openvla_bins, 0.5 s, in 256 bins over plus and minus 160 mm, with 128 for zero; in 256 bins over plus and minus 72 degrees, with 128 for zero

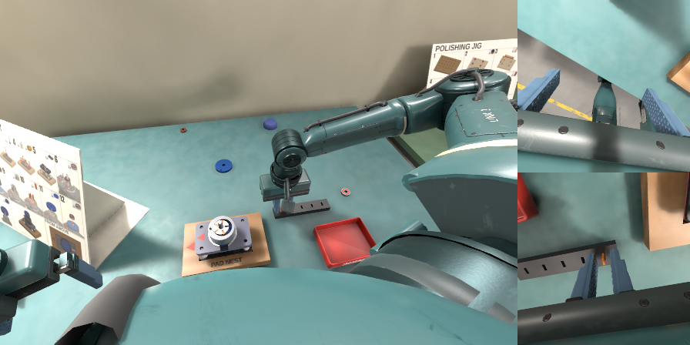R 62 93 572, 2 67 74, -98 15 -12, 18. L -318 197 325, 0 67 74, 87 -37 34, 110. Base. Head -30 48. Camera 527, 0 -67 -74

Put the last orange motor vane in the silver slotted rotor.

128 128 128 128 127 129 0 128 128 128 128 128 128 255 128 128 128 128 128
